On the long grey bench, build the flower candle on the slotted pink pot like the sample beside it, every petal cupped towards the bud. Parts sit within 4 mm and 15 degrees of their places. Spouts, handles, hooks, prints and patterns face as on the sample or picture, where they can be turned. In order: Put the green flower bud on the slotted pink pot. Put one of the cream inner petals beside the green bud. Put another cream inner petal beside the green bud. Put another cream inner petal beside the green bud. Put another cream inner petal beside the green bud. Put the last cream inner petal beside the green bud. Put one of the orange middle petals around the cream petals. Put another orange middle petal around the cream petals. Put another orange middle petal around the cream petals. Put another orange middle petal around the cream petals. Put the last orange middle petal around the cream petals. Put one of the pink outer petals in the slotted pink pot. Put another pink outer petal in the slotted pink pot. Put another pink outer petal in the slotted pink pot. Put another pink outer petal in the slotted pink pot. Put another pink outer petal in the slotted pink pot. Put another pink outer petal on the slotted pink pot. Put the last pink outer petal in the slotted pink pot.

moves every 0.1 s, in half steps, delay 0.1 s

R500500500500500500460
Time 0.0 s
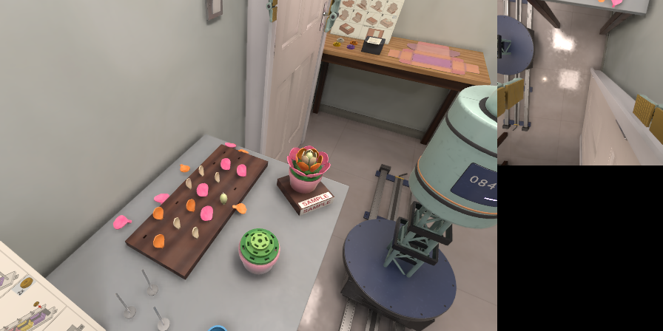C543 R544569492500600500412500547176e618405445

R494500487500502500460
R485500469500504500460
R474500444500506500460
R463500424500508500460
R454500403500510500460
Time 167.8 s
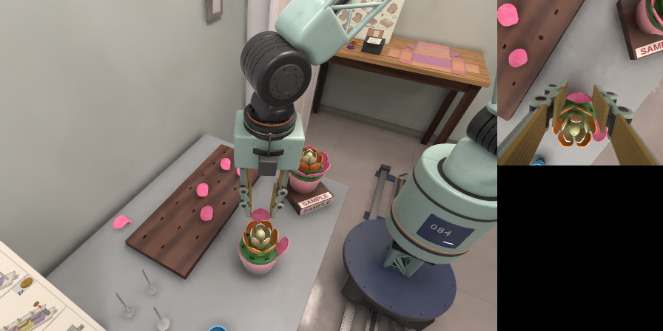C543 R514628351500600503600500498045e600468377

R499508498497500497500
R499516498495502497500
R499518498
R502510499500500500500
R501508494507500499500
R501506494513500500500
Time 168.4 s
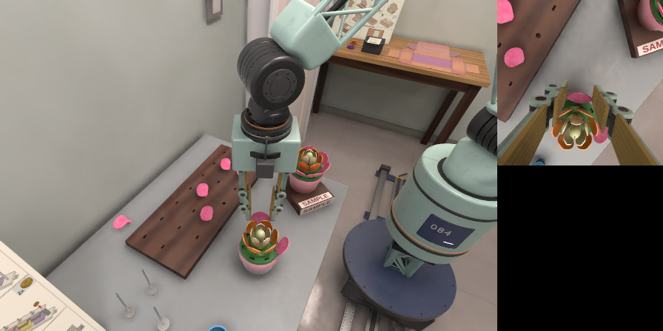C543 R513631351502600502600498498045e597469376

R499504493514500501500
R501502494513500500500
hold
hold
R500500500
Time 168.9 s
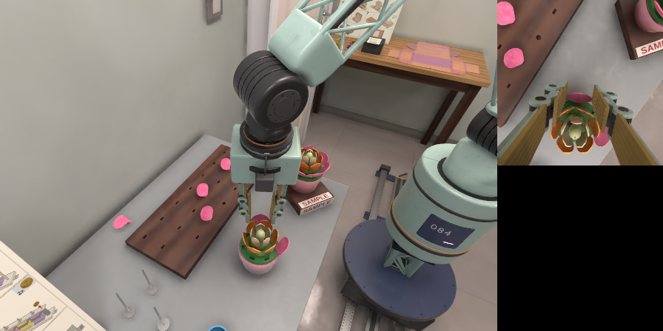C543 R513632350502599511600498497045e596471372

hold
R500500500501500502507
hold
hold
hold
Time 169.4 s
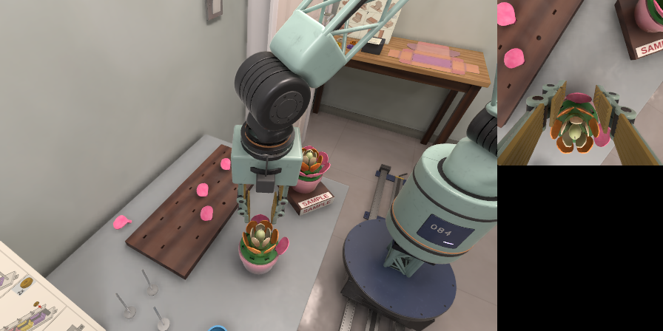C543 R513632350501599511600499497052e596471372

hold
hold
R500486503
R499470506499498498500
R498460510499488498500
R491468518497476497500
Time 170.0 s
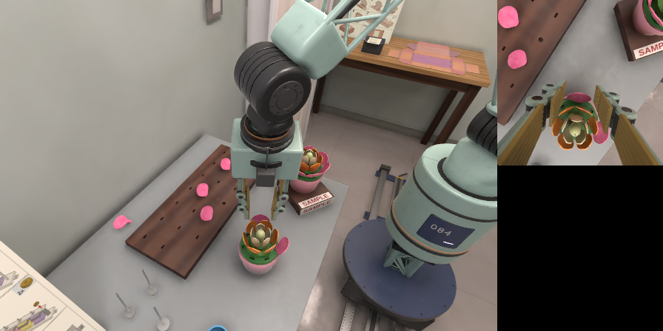C543 R513627351501599511600499499052e598470373

R467486532496464495500
R438504551495454494500
R416520564492448494500
R405526573492444494500
R400528577492444496500
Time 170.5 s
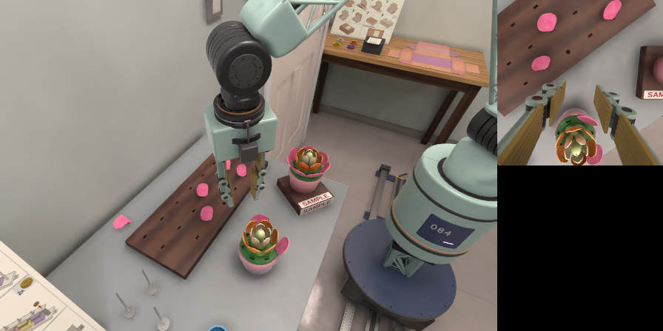C543 R497627364503600506591494542052e588475381

R399532576492444499500
R403530575493444501500
R407530569494444502500
R427524556494450505500
R451520538494458505500
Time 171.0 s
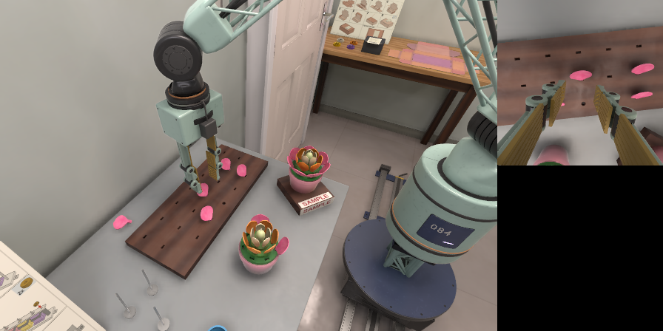C543 R473634382505600500559497581052e569489392

R474516519497470505500
R489516506500484503500
R500508500501494504500
hold
R502500499501500502500
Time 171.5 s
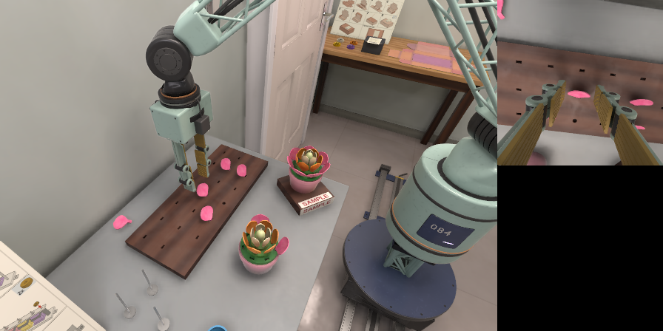C543 R470637385503600498546500589052e567491394

hold
R500500500
hold
R500506500
R500514500
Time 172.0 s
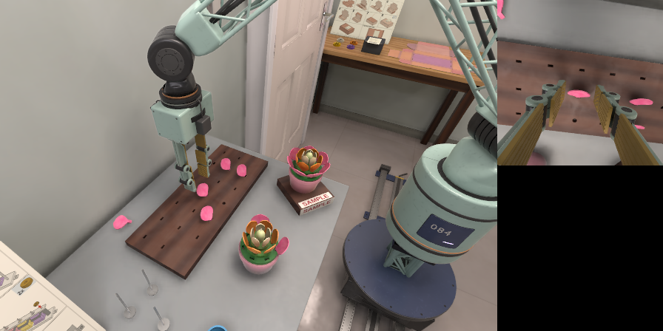C543 R470637385503600499546499589052e567491394

R500524500
R500528500
R500526500
R502518499
hold
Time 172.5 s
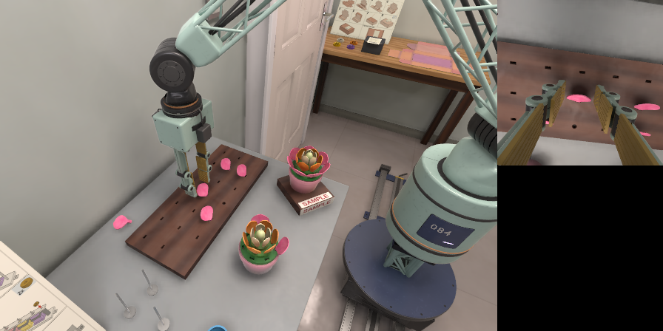C543 R470644384503600499546499589052e565494394

R500504500
hold
R500500500498500501493
hold
R500498500500500500500
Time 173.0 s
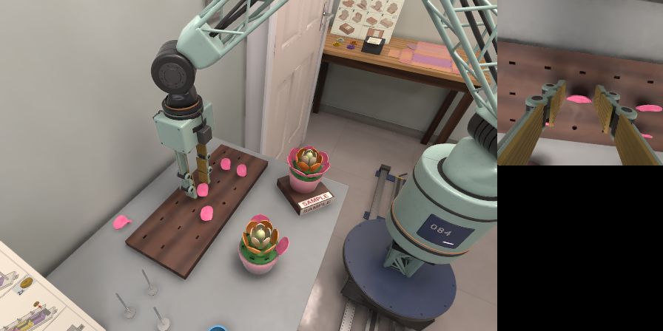C543 R470644384503600498546500589049e565493394

hold
hold
hold
R498490501
R498478501
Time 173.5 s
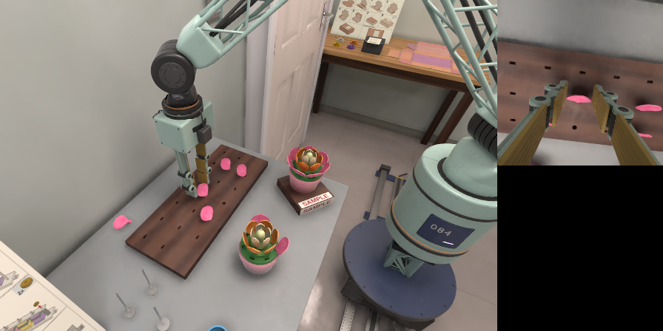C543 R470643384503600499546500589045e565493394

R503472495500502500500
R510476484499506498500
R528476461497508497500
R545472442496510495500
R560468422496512495500
